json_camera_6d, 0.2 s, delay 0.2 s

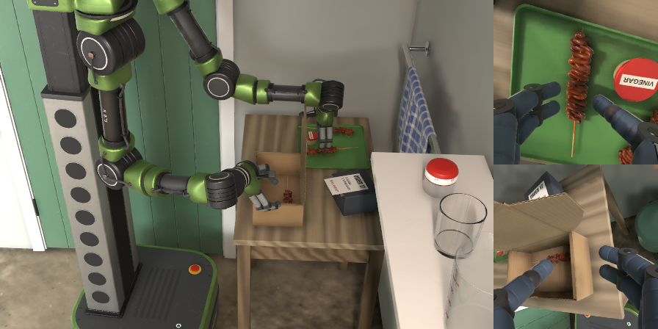R 72 75 1808, 58 35 73, -4 92 -40, 50, tips 0 -34 146, 12 33 147, -12 33 147. L 252 -75 2226, 0 80 60, -11 -60 79, 33, tips 0 26 146, 12 -24 147, -12 -24 147. Base. Camera 1357, 0 -79 -61
{"right": {"position": [0.072, 0.075, 1.808], "rotation": [0.811, -0.205, -0.548, -0.040, 0.915, -0.401], "gripper": 0.050, "thumb": [0.000, -0.034, 0.146], "index": [0.012, 0.033, 0.147], "middle": [-0.012, 0.033, 0.147]}, "left": {"position": [0.252, -0.075, 2.226], "rotation": [-0.994, 0.071, -0.089, -0.114, -0.598, 0.794], "gripper": 0.033, "thumb": [0.000, 0.026, 0.146], "index": [0.012, -0.024, 0.147], "middle": [-0.012, -0.024, 0.147]}, "base": [0.000, 0.000, 0.000]}

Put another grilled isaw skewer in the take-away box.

{"right": {"position": [0.072, 0.075, 1.808], "rotation": [0.810, -0.206, -0.548, -0.040, 0.915, -0.402], "gripper": 0.050, "thumb": [0.000, -0.034, 0.146], "index": [0.012, 0.033, 0.146], "middle": [-0.012, 0.033, 0.146]}, "left": {"position": [0.254, -0.060, 2.241], "rotation": [-0.989, 0.093, -0.116, -0.149, -0.607, 0.781], "gripper": 0.036, "thumb": [0.000, 0.027, 0.146], "index": [0.012, -0.025, 0.147], "middle": [-0.012, -0.025, 0.147]}, "base": [0.000, 0.000, 0.000]}
